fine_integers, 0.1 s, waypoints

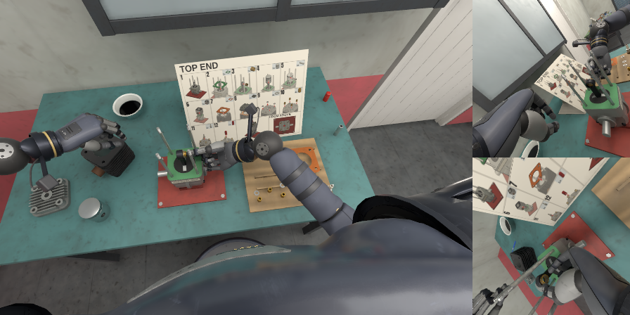R 431 21 169, 15 99 1, 34 -4 -94, 12, tips 14 28 124, 15 66 125, 7 44 71, -10 42 64, -22 40 58. L 499 201 214, 21 -37 -91, -45 79 -42, 0, tips 15 -37 124, 16 -57 125, 6 -44 74, -10 -40 66, -21 -39 60. Base. Head -16 63. Camera 111 -17 732, 43 -12 -89, -27 -96 0
43066,2054,16940,-15657,-1557,-4005,1216,1449,2766,12400,1513,6596,12527,655,4369,7084,-963,4157,6436,-2211,4034,5824,49923,20070,21356,-7610,28637,-6345,0,1542,-3659,12418,1615,-5654,12542,594,-4358,7400,-962,-4005,6622,-2149,-3941,5956,0,0,0,-2769,11019

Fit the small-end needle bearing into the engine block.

43096,2110,16972,-15780,-1631,-3901,447,1474,3332,12430,1518,6024,12536,577,4374,7443,-963,4158,6531,-2111,3931,6007,49920,20088,21319,-7736,28741,-6421,0,1547,-3638,12423,1672,-5685,12586,590,-4351,7402,-967,-4011,6615,-2117,-3948,5977,0,-1,-11,-2944,11025
